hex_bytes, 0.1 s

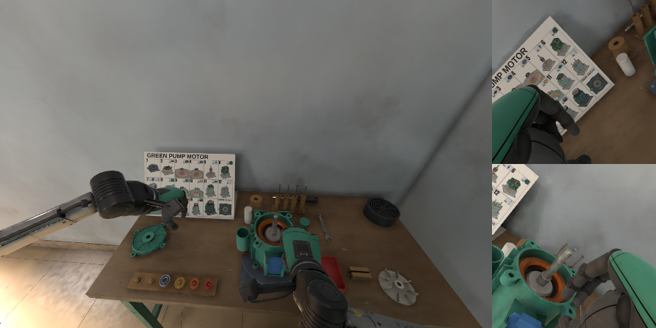R 104 444 257, 5 92 39, 8 -39 92, 17, tips 14 31 125, 24 62 126, 6 65 126, -10 42 58, -22 41 53. L -185 411 324, 1 100 1, -25 1 -97, 13, tips 15 -27 124, 15 -67 125, 7 -44 74, -10 -40 66, -21 -40 59. Base. Camera 690, 0 57 82, 100 0 0

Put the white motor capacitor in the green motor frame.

76C8317D08498027F2D828008008008008008008008008008017FA81B7FE7FA810800800800800800800DB2800800800800800800800800800800800800800800800800800800
